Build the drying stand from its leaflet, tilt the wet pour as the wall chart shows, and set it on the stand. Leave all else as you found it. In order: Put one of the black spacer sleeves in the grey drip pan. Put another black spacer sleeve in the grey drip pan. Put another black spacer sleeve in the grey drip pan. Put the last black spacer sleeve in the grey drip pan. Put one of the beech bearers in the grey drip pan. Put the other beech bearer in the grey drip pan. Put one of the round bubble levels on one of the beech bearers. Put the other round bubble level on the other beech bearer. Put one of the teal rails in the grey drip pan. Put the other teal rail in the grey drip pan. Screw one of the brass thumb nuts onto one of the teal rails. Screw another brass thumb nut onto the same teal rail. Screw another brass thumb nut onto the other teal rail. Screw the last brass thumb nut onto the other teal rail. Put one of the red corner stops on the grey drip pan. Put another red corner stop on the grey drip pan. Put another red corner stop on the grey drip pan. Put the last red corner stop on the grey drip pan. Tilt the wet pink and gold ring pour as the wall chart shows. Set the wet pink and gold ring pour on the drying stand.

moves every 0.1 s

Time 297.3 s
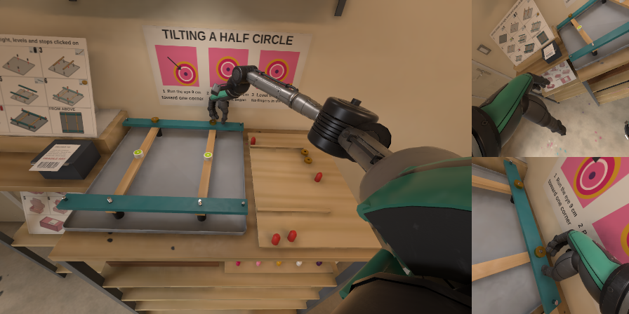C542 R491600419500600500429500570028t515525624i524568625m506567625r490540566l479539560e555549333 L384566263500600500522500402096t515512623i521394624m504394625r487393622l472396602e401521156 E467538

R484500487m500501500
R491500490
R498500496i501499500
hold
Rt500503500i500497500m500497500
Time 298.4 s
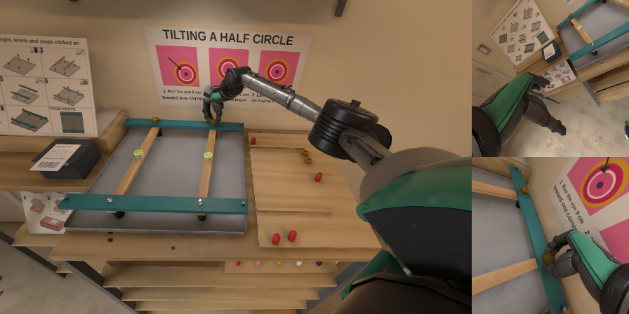C542 R487600415500600500429500570020t514531624i525566625m507566625r490540564l479539558e556550332 L385566263500600500522500402096t515512623i521394624m504394625r487393622l472396602e401521156 E467538

Rr500500497l501500497
Rm499479491r500500497
Ri496479492m500480491r500500497l500500498
Rr500500497l500500498
hold
Rr500501497l500501498
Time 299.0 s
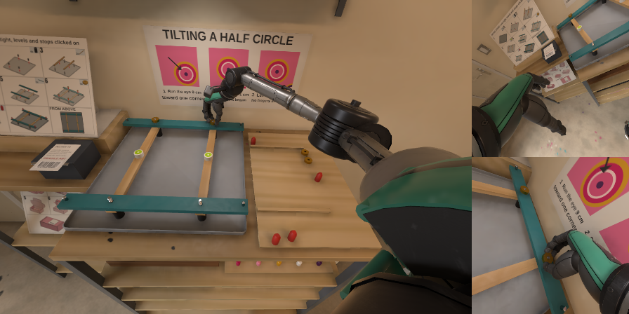C542 R487600415500600500429500570018t514532624i525565625m505565625r491540559l479539554e557550332 L385566263500600500522500402096t515512623i521394624m504394625r487393622l472396602e401521156 E467538

R498499500
hold
Rr499501499l500501498
hold
hold
R498499499500509500500t507537481r500501499l500501499
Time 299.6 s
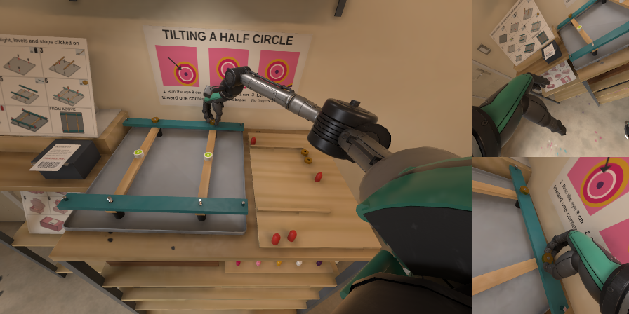C542 R487600415500600500430500571018t514532624i525565625m505564625r490541557l478541551e556550333 L385566263500600500522500402096t515512623i521394624m504394625r487393622l472396602e401521156 E467538

R498499499500517500500
R498499500500521500500
R499499500500522500500e500495501
R498499500500521500500
R499499500500519500500
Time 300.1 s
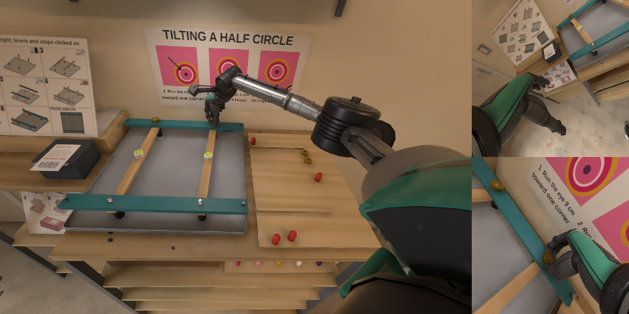C542 R487600415500600500460500592017t510532623i525564625m505564625r490542556l478542551e557548333 L385566263500600500522500402096t515512623i521394624m504394625r487393622l472396602e401521156 E467538

R499498500500514500500t512537481i495480492m500482492r500501500
R499498500500510500500
R499499500500507500500t514537481
R499499500500506500500
R499499500500506500500
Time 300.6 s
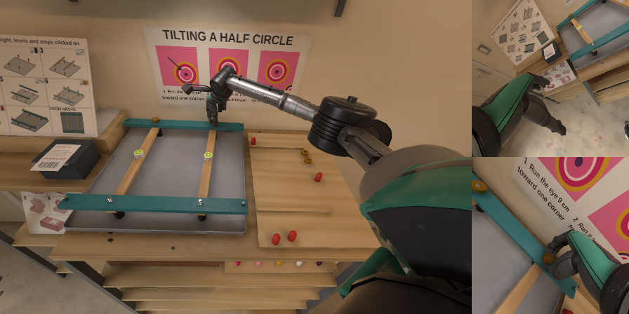C542 R487600415500600500475500597018t511531624i524564625m506564625r490543556l478542551e555548333 L385566263500600500522500402096t515512623i521394624m504394625r487393622l472396602e401521156 E467538

R499499500500506500500
R499499500500506499500t514538481
R499499500500506499500
R500500500500499500500
hold
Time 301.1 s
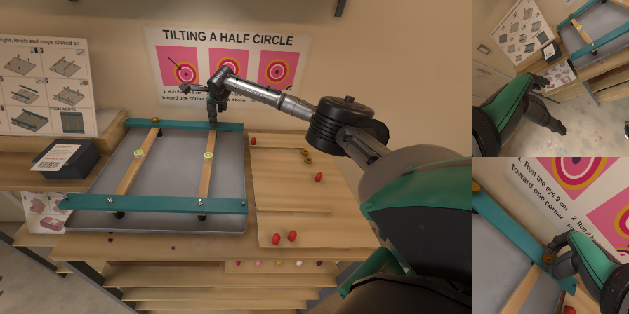C542 R487600415501600500480500598018t513531624i524565625m506564625r490543556l478542551e554548333 L385566263500600500522500402096t515512623i521394624m504394625r487393622l472396602e401521156 E467538

hold
R500500500500500500500
hold
Rt506527489i498486495m499488495
Rt501507498i499497499m500497499
Rt500499500i500501500m500501500
Rt500499500i500501500m501501500
Rt500499500i500502500m500501500
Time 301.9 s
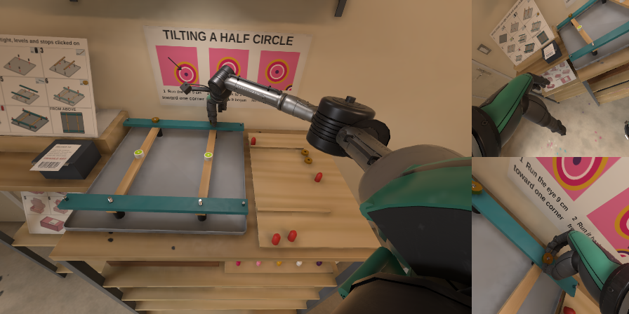C542 R487600415500600500478500598024t516528624i524567625m506566625r490543556l478542551e555548333 L385566263500600500522500402096t515512623i521394624m504394625r487393622l472396602e401521156 E467538

Rt500498500i500502500m500502500
Rt500493500i500506500m500507500r500499502l500499501
Rm500507500r500498504l501497503
Rt500496500i500502500m500503500r500499503l500499504
Rt499500500i500499500m500499500r500499506l500499503
R500495500t499497500i500502500m500502500l500499505
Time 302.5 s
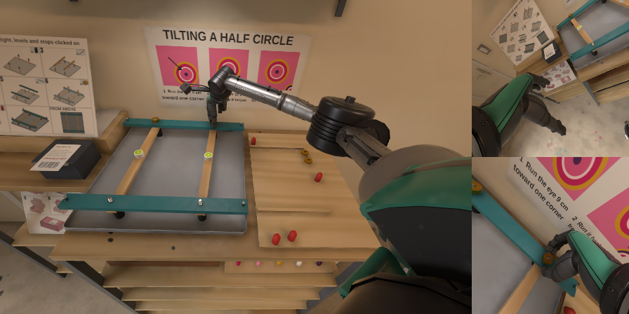C542 R487600415500600500478500598035t515522624i524572625m506572625r490541561l478540554e555548333 L385566263500600500522500402096t515512623i521394624m504394625r487393622l472396602e401521156 E467538

R500484500r500499505
R505474498500498500500t500498500r500500502l501500504
R518474495500493500500r500500502
R531479492500488500500
R540488490500484500500
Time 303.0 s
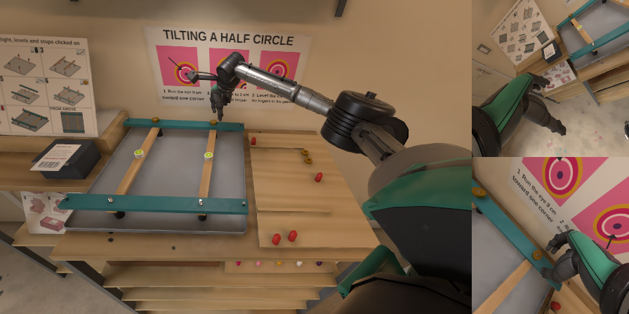C542 R493590414501600500469500595040t515519624i524574625m506574625r490540566l479539560e564545332 L385567263500600500522500402096t515512623i521394624m504394625r487393622l472396602e401521156 E467538

R543496490500481501500
R544500489499481500500
R544500489499481500500
R543500489499481500500
R543500489500481500500
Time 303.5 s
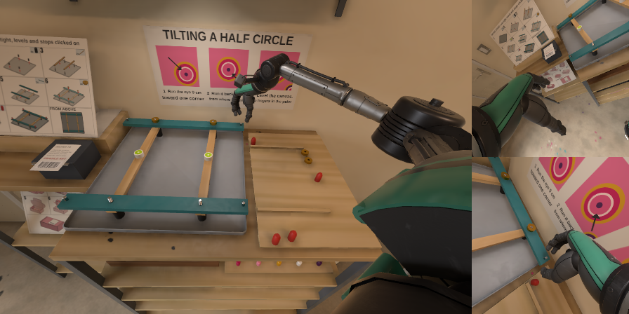C542 R515589408500600500440500580040t515519624i524574625m506574625r490540566l479539560e586544325 L385566263500600500522500402096t515512623i521394624m504394625r487393622l472396602e401521156 E467538

R544500489500481500500
R544500489499481501500
R544500489499481500500
R543500490499481500500
R544500490499481500500
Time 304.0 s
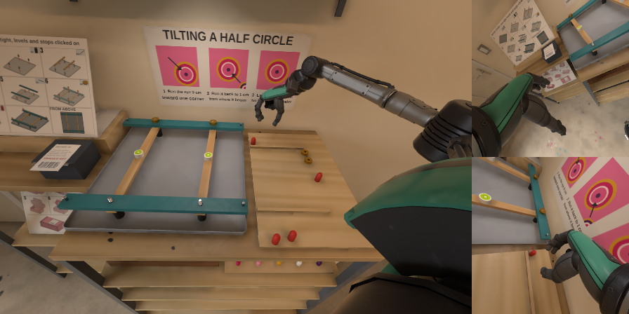C542 R538589402500600500416500555040t515519624i524574625m506574625r490540566l479539560e598541317 L385566263500600500522500402096t515512623i521394624m504394625r487393622l472396602e401521156 E467538

R544500489500481500500
R544500489500481500500
R543500489499481500500
R543501489499481500500
R543503490499481500500
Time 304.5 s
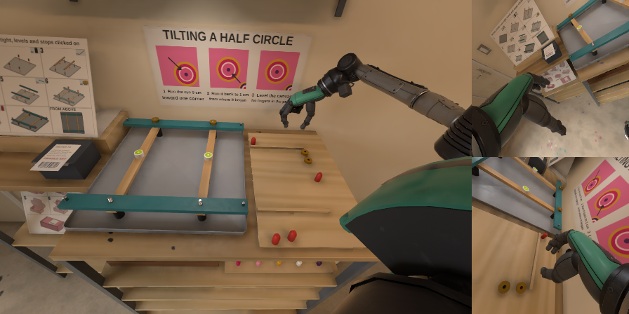C542 R561589397500600501403500523040t515519624i524574625m506574625r490540566l479539560e602539313 L385566263500600500522500402096t515512623i521394624m504394625r487393622l472396602e401521156 E467538

R540510490499481500500
R533518491499483500500
R520525495500490499500
R508527498500496499500
R502523500e496504504
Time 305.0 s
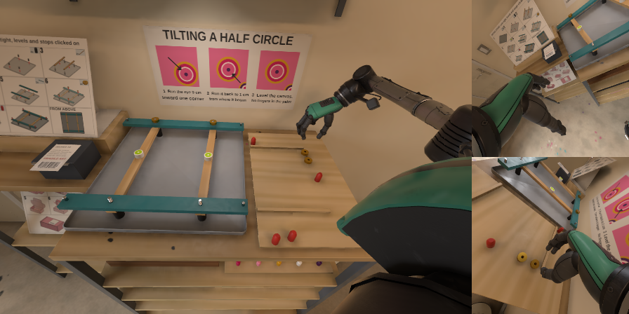C542 R574599393500600501400500500040t515519624i524574625m506574625r490540566l479539560e600542315 L385566263500600500522500402096t515512623i521394624m504394625r487393622l472396602e401521156 E467538

R500516500e497502503
R499507500e499501501
Re500500501
hold
hold
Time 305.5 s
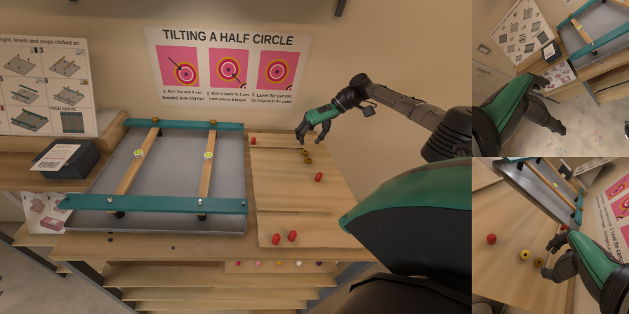C542 R574603393500600500400500500040t515519624i524574625m506574625r490540566l479539560e599542315 L385566263500600500522500402096t515512623i521394624m504394625r487393622l472396602e401521156 E467538

hold
R500511500500499500500
R501521500
R500525500
R500522500
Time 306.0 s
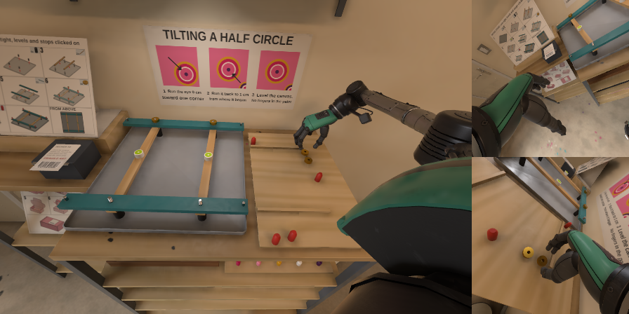C542 R575610393500600500400500499040t515519624i524574625m506574625r490540566l479539560e598545316 L385566263500600500522500402096t515512623i521394624m504394625r487393622l472396602e401521156 E467538

R500518500
R501513500
R500507499
hold
hold
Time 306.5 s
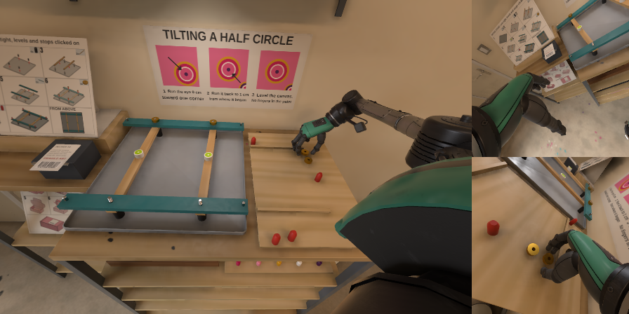C542 R575616393500600500400500499040t515519624i524574625m506574625r490540566l479539560e596547317 L385566263500600500522500402096t515512623i521394624m504394625r487393622l472396602e401521156 E467538

Rt500503500i500497500m500497500
Rt500509500i500492500m500492500
Rt500503500i500497500m500497500
Rt500506499i499498499m500498499r500500499l500500499
Rt500501500i500498500m500498500r499500500l500499500
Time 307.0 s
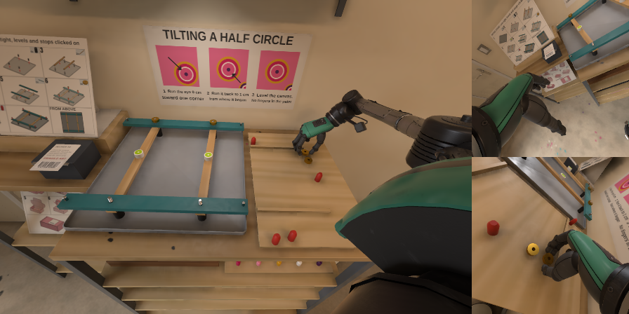C542 R575616393500600500400500499028t515526624i524569625m506569625r490540566l479539559e596547317 L385566263500600500522500402096t515512623i521394624m504394625r487393622l472396602e401521156 E467538

Rt500504500i500496500m500496500
Rm500496500
Rt500504500i500496500m500496500
Rt500505499i499498500m500498500r501500499l500501499
Rt501511497i499496499m500496498r501500497l501501498
